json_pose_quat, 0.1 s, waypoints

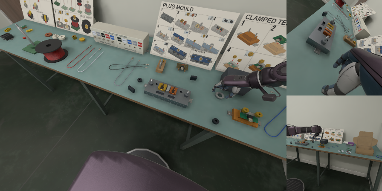R 518 -188 84, 0 0 -100, 24 97 0, 30, tips 13 10 105, 12 69 105, 5 36 62, -8 34 55, -18 32 50. Base. Camera 114 26 499, 51 22 -83, 40 -92 0
{"arm": {"position": [0.518, -0.188, 0.084], "rotation": [0.000, -0.122, -0.992, -0.002], "gripper": 0.030, "thumb": [0.013, 0.010, 0.105], "index": [0.012, 0.069, 0.105], "middle": [0.005, 0.036, 0.062], "ring": [-0.008, 0.034, 0.055], "little": [-0.018, 0.032, 0.050]}, "base": [0.000, 0.000, 0.000]}

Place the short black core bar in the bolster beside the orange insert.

{"arm": {"position": [0.519, -0.187, 0.083], "rotation": [0.001, -0.122, -0.992, -0.001], "gripper": 0.031, "thumb": [0.012, 0.009, 0.105], "middle": [0.005, 0.037, 0.061], "ring": [-0.008, 0.033, 0.055], "little": [-0.018, 0.033, 0.050]}, "base": [0.036, -0.081, 0.234]}
